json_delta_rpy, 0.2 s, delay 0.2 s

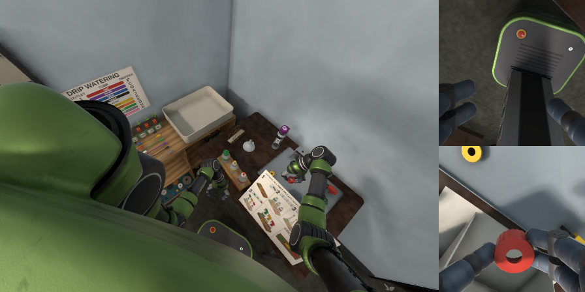R 542 -149 206, -6 -12 -99, 38 -92 9, 26, tips 0 -21 145, 12 21 146, -12 22 146. L 297 171 70, -36 -1 -93, 18 -98 -6, 66, tips 0 42 146, 12 -41 147, -12 -41 146. Base. Camera 93 34 1043, 45 26 -86, 50 -87 0

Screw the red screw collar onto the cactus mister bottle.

{"right": {"position": {"x": -17.7, "y": 54.5, "z": 7.7}, "rotation": {"roll": 1.4, "pitch": -0.9, "yaw": 6.0}, "grip": 0.09}, "left": {"position": {"x": 8.9, "y": 2.6, "z": -4.2}, "rotation": {"roll": 4.9, "pitch": -4.4, "yaw": -14.9}}}
